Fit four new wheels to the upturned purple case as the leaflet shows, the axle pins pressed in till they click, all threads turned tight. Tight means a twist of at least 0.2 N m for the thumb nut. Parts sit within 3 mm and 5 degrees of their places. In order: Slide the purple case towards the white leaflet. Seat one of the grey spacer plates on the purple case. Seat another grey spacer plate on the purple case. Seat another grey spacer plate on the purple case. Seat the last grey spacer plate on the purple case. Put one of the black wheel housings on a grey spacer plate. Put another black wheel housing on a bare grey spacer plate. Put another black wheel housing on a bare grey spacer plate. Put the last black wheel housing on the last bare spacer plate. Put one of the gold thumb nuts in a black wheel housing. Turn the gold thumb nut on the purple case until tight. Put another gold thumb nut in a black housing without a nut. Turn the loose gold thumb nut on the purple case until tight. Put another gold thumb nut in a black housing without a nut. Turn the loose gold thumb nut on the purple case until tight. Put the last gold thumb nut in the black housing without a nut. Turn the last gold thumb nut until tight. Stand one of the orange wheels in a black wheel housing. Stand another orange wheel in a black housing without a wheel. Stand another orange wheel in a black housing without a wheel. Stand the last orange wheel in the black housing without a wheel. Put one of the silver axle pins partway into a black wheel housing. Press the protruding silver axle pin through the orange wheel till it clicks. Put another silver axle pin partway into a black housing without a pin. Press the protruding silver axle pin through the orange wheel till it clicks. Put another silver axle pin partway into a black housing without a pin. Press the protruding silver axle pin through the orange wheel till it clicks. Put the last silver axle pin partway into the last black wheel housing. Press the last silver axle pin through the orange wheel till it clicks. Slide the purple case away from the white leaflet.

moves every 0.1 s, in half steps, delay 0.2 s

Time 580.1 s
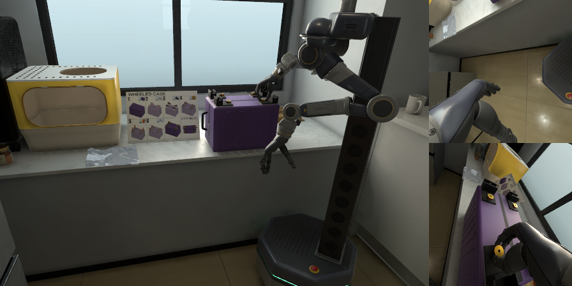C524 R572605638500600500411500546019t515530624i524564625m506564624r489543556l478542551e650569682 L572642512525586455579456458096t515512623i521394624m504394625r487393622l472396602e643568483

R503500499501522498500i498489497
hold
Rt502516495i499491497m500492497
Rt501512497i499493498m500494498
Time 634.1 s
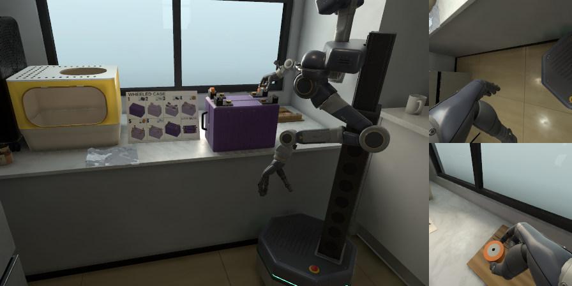C524 R588613738462588472439499579028t515517624i515573626m506545562r490543556l478542551e683575681 L572670512525586455579456458096t515512623i521394624m504394625r487393622l472396602e643595483

R497448451518446485500
R499452452519446488500
R501456453521446489500
R502462454522446490500e490472508
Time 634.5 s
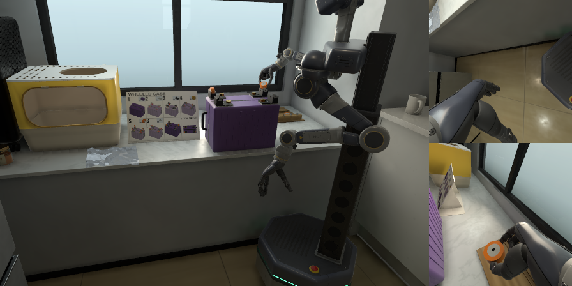C524 R588602727484595474412499548028t515517624i515573626m506545562r490543556l478542551e681568684 L572670512525586455579456458096t515512623i521394624m504394625r487393622l472396602e643595483

R502464454523446493500e494474506
R503468457524446496500e492486505
R500470458523446498500e493492503
R498474457523446500500e496490502
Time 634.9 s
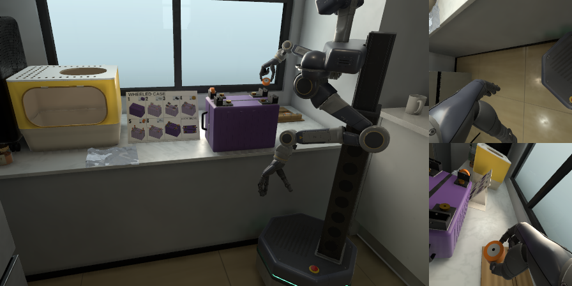C524 R589595719498599488400499509028t515517624i515573626m506545562r490543556l478542551e679564685 L572670512525586455579456458096t515512623i521394624m504394625r487393622l472396602e643595483

R498476454524446503500
R497476451522448506500
R495478450521448508500
R493482446521448511500e497506501
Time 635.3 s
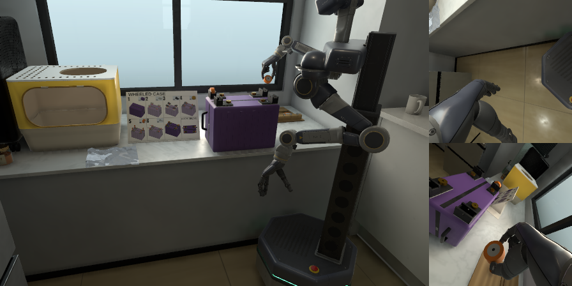C524 R588589710497600505405499469028t515517624i515573626m506545562r490543556l478542551e678563686 L572670512525586455579456458096t515512623i521394624m504394625r487393622l472396602e643595483

R491484443520446513500e497506501
R492486436519446514500
R493486432518446516500
R493488428515448518500
